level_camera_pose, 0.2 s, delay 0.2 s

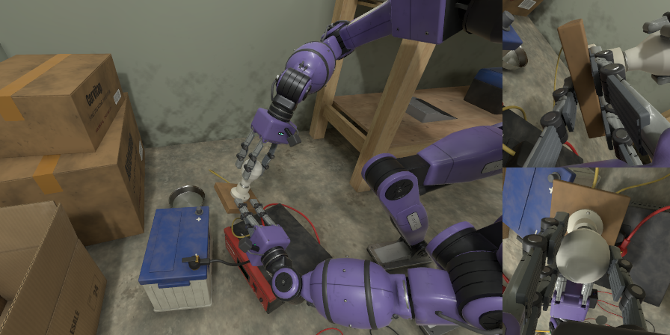R 18 449 557, -37 91 -17, 83 41 37, 51. L -1 549 492, -41 0 91, 37 -91 17, 20. Camera 806, 2 63 78, 100 -3 0
R504612389463591483583541537051 L500637373459500591537409517020

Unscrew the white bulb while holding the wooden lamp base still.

R504612389462591483546534582041 L500637373459500591538409516000
